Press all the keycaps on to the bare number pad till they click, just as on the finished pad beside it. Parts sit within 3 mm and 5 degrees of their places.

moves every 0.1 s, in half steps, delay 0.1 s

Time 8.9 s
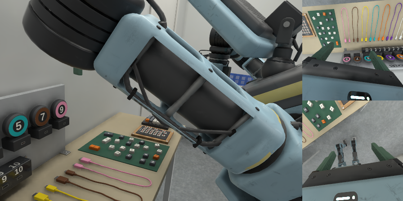C515 R561546432500600500557499582110e609505490 L471522379500600500444500417110e485494309

hold
B501498499
B503493495
B505486491
B507479487
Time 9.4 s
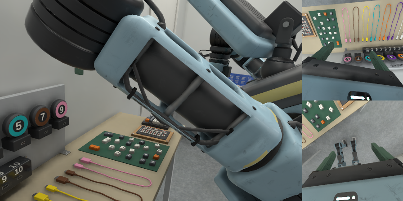C515 R562546434500600501558499582110e610505491 L471522382500600501444501417110e485494311

B509473483
B511469480
B511467478
B512467478
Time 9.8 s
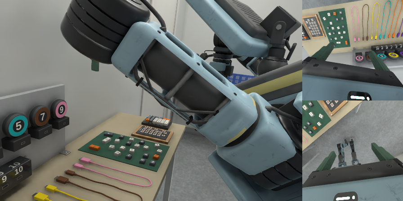C515 R570546449500600501562499579110e620505502 L477522402500600501439500421110e486494328

B512467479
B511469480
B509473482
B507479486
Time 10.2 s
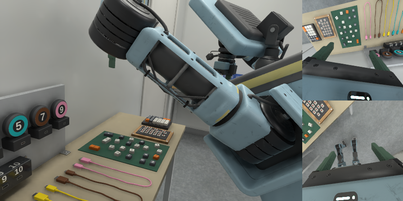C515 R581546466500600500567500574110e634505516 L484522425500600500434500425110e489494350

B505485490
B503492494
hold
hold
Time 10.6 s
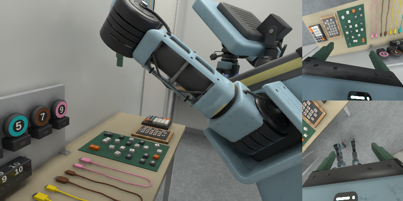C515 R585546472500600500569500573110e642505522 L488522434500600500432500426110e491494362

hold
hold
hold
hold
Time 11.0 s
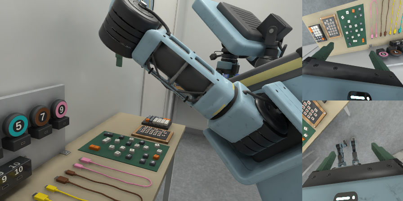C515 R585546472500600500569500573110e641505522 L488522434500600500432500426110e491494361

hold
L505518502500498500460
L510540507500496500460
L517566512500492500460
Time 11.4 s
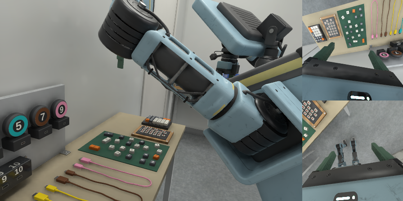C515 R585546472500600500569500573110e642505522 L489525434500600500433500426099e490495361

L522584514500488500460
L526598516500488500460e486528502
L527602518500488500462e488526508
L529606519500488500500e487530514
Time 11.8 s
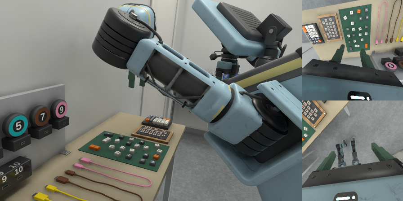C515 R585546472500600500569500573110e642505522 L494544437500600500439500421041e487501362

L529604519501488498500e487532519
L529604517501486498500
L529600517500486500500
L524588515500490500500
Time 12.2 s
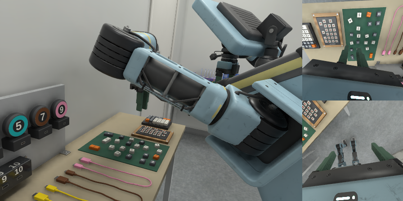C515 R585546472500600500569499573110e642505522 L500567441500600500448500415025e485507366

L519570513500492500500
L512544507e498512510
L509524504502496501500
L504510502
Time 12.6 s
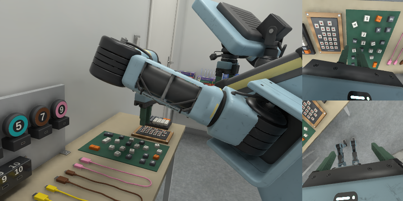C515 R585546472500600500569499573110e642505522 L503580444500600500452500412025e483513371

hold
hold
hold
L509516480
L520534454
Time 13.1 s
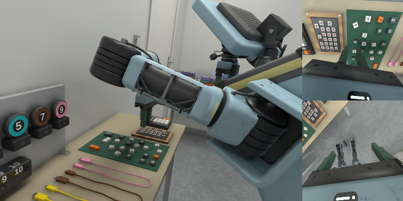C515 R585546472500600500569500573110e642505522 L504581444499600500453500412025e483514371

L534538423499502497500
L545534404e490506432
L543532403
L537528420
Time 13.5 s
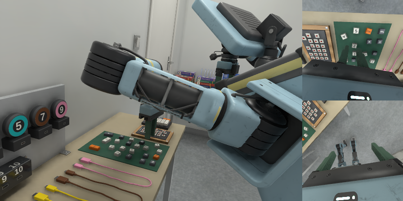C515 R585546472500600500569500573110e642505522 L511588429500600500452500412025e481516360

L525526448
L514522469
L506514487
hold
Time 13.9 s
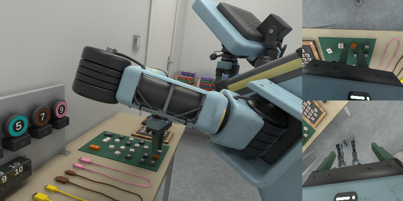C515 R585546472500600500569500573110e642505522 L516594416500600500452500412025e480519352

hold
hold
L500510500
L500520500500502500500
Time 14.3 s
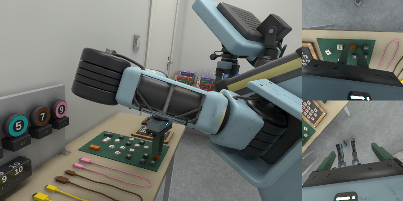C515 R585546472500600500569500573110e642505522 L517595416501600500452500412025e480519351

L500520500
L499514502
hold
hold
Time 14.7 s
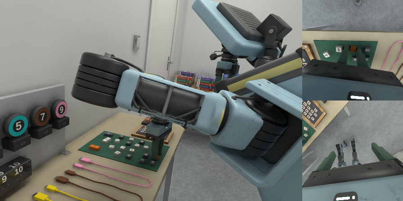C515 R585546472500600500569500573110e642505522 L517599416501600500451500413025e480521352

L500500500500500500475
hold
hold
hold
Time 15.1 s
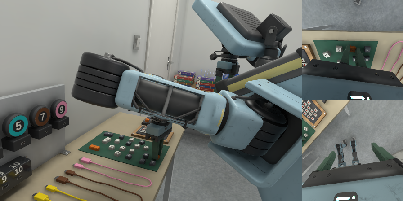C515 R585546472500600500569500573110e642505522 L517599416501600500451500413017e480522353

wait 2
L500484500500496500500
L498470504500490500500
L495464515500470500500e505476504
L492464527500446500500e506472516
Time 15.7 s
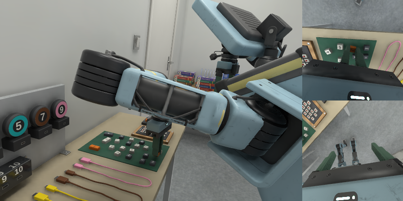C515 R585546472500600500569499573110e642505522 L516595417501600500457500410017e480520352

L488472538500422500500e509474530
L486484546498406499500
L484494552500396500500
L484498552499394502500e507490544
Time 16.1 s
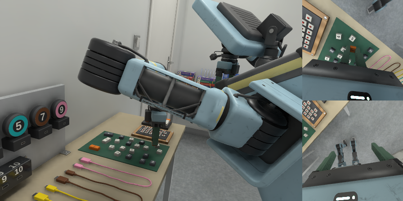C515 R585546472500600500569499573110e642505522 L514589426501600499517499401017e481515358

L484500552500394500500e509486543
L485500550500396500500e510488542
L485502550499396502500e510490542
L484502552499394502500e512488542
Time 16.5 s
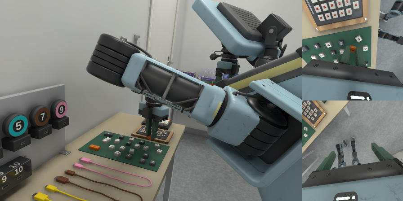C515 R585546472500600501569499573110e642505522 L510589437501600499582499443017e483513367

L484500552499394502500
L485500550499394502500
L485500550500396500500
L484500552502396501500e518492543
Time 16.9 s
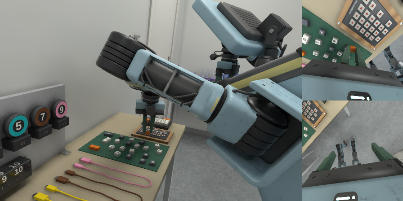C515 R585546472500600501569499573110e642505522 L507590448501600499598499519017e486511377

L485502550499394502500e522488545
L485502548499398502500e524488545
L486504542499412502500
L489506535500430500500
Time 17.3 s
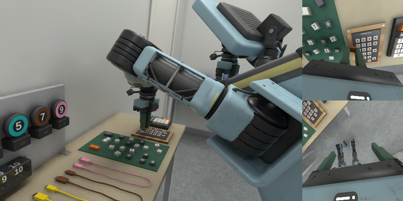C515 R585546472500600501569499573110e642505522 L503590459501600499558500582017e490509386

L492508523500454500500
L495506511500474500500
L498504504500488500500
hold
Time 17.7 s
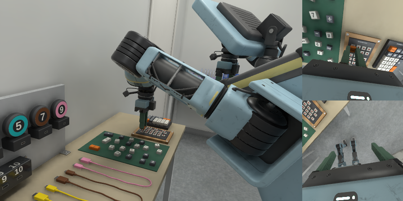C515 R585546472500600500569499573110e642505522 L501591463501600500530500595017e492510391

hold
hold
L500510500
L502518501502500501500
L502518501
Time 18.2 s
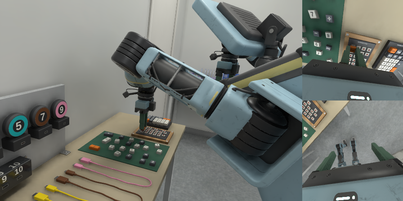C515 R585546472500600500569500573110e642505522 L502593463501600500530500596017e492510392

L499510502
hold
hold
hold
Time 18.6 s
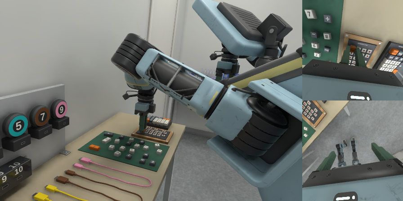C515 R585546472500600500569499573110e642505522 L501594463500600500529500596017e492511392

L503502499
L503502499500500500510
L503502499498500499507
hold
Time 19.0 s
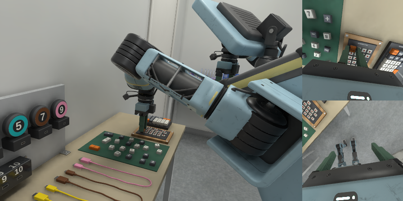C515 R585546472500600500569500573110e642505522 L502595463500600500530500596027e492511392

hold
L498498499
L498492499
L497484501
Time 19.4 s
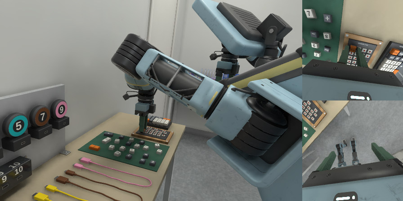C515 R585546472500600500569500573110e642505522 L502595463501600500529500596024e492511392

hold
L500496500
L500500500
hold
L500500500500502500476
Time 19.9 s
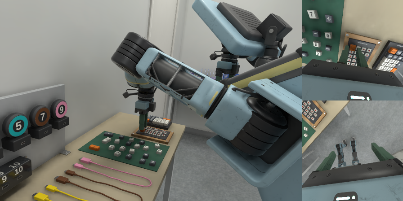C515 R585546472500600500569500573110e642505522 L501593463501600500529500596024e492511392

hold
hold
hold
hold
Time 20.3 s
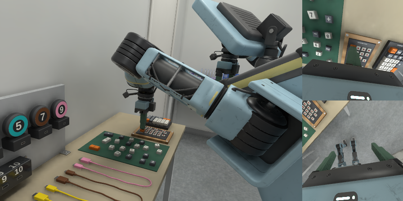C515 R585546472500600500569500573110e642505522 L501593463501600500530500595000e492511392

L500510500
L500520500
L500526500
L500534500
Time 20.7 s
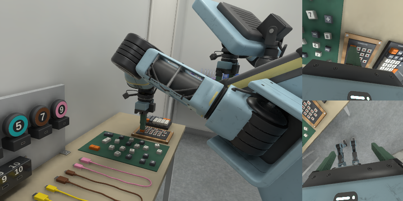C515 R585546472500600501569500573110e642505522 L501594463500600500530500595000e492511392

L500536500
hold
hold
L500514500
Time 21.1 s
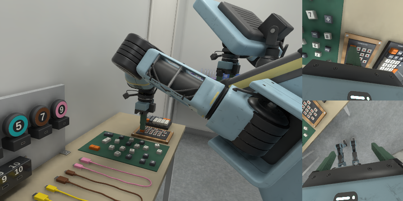C515 R586546471500600501569499573110e642505522 L501594463500600500530500595000e492511392

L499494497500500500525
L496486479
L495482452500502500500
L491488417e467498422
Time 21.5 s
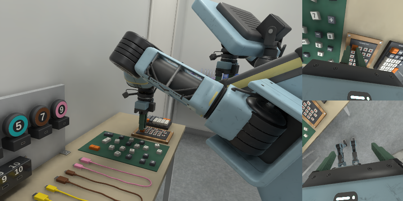C515 R585546472500600500569500573110e642505522 L501592460500600500530500595023e492510390

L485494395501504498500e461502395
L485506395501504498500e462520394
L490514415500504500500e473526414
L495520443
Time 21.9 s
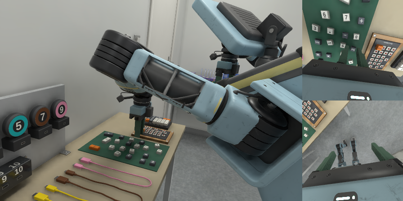C515 R585546472500600500569500573110e642505522 L498592439501600501533499594025e484511370

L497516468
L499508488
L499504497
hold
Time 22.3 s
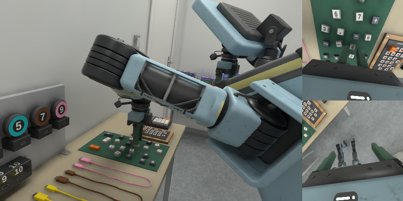C515 R585546472500600500569500573110e642505522 L498595433500600500534500594025e482514362

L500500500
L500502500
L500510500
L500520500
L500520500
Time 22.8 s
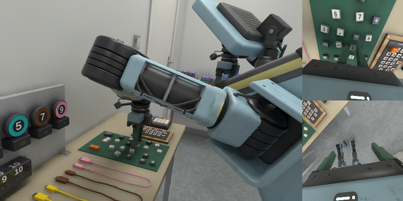C515 R585546472500600500569500573110e642505522 L498596433501600500533500594025e482514362

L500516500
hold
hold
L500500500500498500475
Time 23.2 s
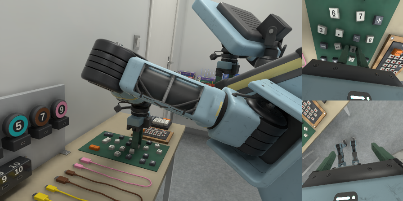C515 R585546472500600500569500573110e642505522 L498599433501600500534500594025e481516363

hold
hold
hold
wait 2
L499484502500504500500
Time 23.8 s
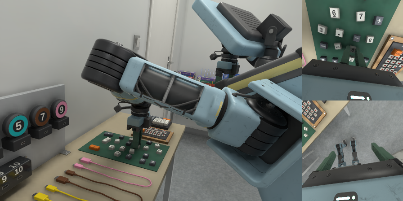C515 R585546472500600500569500573110e642505522 L498599433501600500533500595017e481516363

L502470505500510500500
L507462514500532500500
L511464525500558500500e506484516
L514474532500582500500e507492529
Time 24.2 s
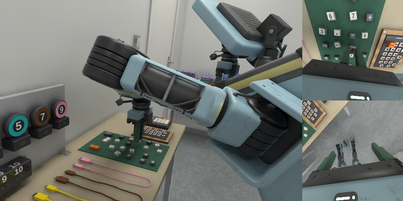C515 R585546472500600500569499573110e642505522 L499593435500600500549500587017e482514363

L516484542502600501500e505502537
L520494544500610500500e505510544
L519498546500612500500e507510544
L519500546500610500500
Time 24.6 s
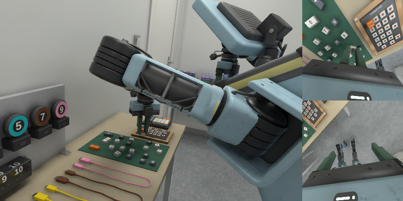C515 R585546472500600501569499573110e642505522 L502589444500600500595500530017e483514371

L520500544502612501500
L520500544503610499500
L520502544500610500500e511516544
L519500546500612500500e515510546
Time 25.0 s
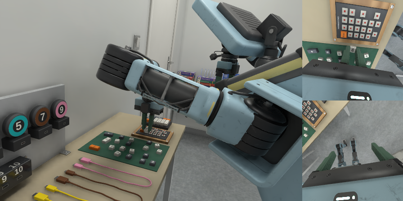C515 R585546472500600501569499573110e642505522 L507589453500600500587500451017e485518380

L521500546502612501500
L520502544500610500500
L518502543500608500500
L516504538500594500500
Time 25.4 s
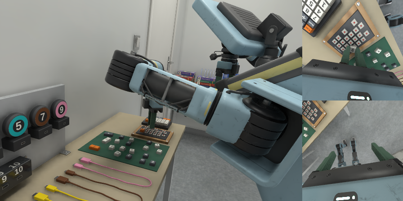C515 R585546472500600501569499573110e642505522 L511590463500600500522500402017e488521390

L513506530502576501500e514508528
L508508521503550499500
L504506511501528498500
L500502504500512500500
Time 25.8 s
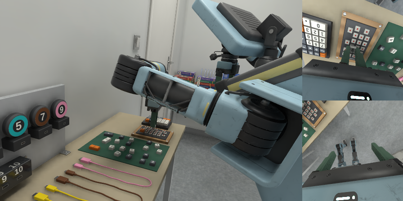C515 R585546472500600500569500573110e642505522 L513591469500600501473501404017e491524396

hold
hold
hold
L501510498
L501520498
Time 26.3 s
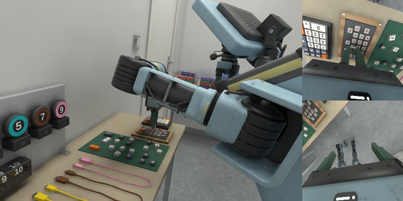C515 R585546472500600500569500573110e642505522 L513591469500600501470501405017e491524397

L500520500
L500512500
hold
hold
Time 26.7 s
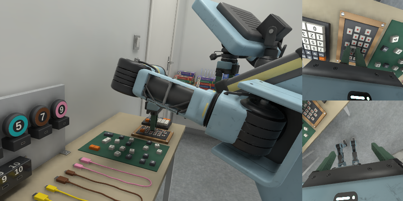C515 R585546472500600500569500573110e642505522 L513595469500600500470500404017e491526397

L500502500500500500510
L500502500498500499507
hold
hold
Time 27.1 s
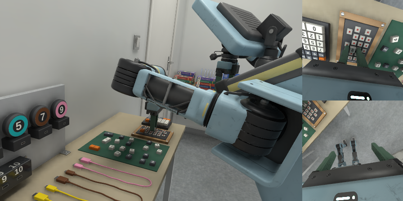C515 R585546472500600500569500573110e642505522 L513595469500600500470500404024e491526397

L500498500
L500490500
L500484500
L500488500
hold
